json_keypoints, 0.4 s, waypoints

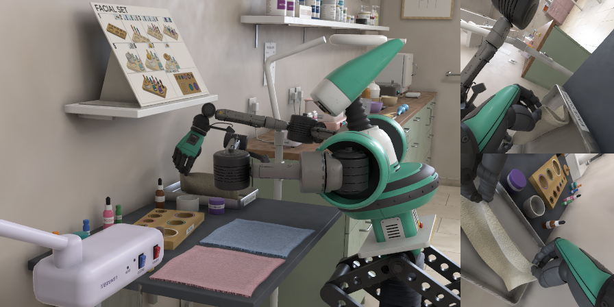R 736 -198 871, 36 -27 -89, 3 96 -28, 0, tips 17 44 122, 20 59 125, 3 54 125, -12 50 122, -27 52 109. L 544 -173 868, 36 -27 -89, 3 96 -27, 0, tips 17 -52 119, 22 -68 125, 4 -65 124, -13 -63 122, -27 -65 109. Base. Camera -186 1789 1343, 35 -92 -18, -93 -36 2
{"right": {"points": [693.7, -164.7, 978.0, 736.1, -207.1, 873.6, 736.8, -188.0, 868.0], "thumb": [17.1, 44.0, 121.6], "index": [19.6, 59.3, 125.3], "middle": [3.3, 53.5, 125.4], "ring": [-12.5, 49.9, 121.6], "little": [-26.9, 52.4, 109.2]}, "left": {"points": [500.4, -140.7, 975.2, 544.2, -163.0, 865.3, 543.6, -182.2, 870.7], "thumb": [16.9, -51.9, 119.0], "index": [21.6, -67.7, 125.2], "middle": [4.3, -64.7, 124.3], "ring": [-12.5, -63.2, 121.6], "little": [-27.4, -64.5, 109.4]}, "base": [0.0, 0.0, 0.000]}

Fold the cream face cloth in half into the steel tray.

{"right": {"points": [694.0, -151.7, 965.2, 736.4, -191.6, 859.7, 737.0, -172.2, 854.6], "thumb": [18.7, 67.3, 109.4], "index": [19.6, 41.5, 118.3], "middle": [4.5, 43.5, 120.2], "ring": [-12.5, 49.8, 121.6], "little": [-27.0, 52.3, 109.2]}, "left": {"points": [500.4, -128.4, 961.8, 544.6, -147.7, 851.5, 544.0, -167.0, 856.4], "thumb": [19.0, -67.7, 110.1], "index": [20.7, -50.7, 120.0], "middle": [4.6, -59.9, 122.5], "ring": [-12.6, -63.4, 121.5]}, "base": [-0.3, -0.1, 0.000]}
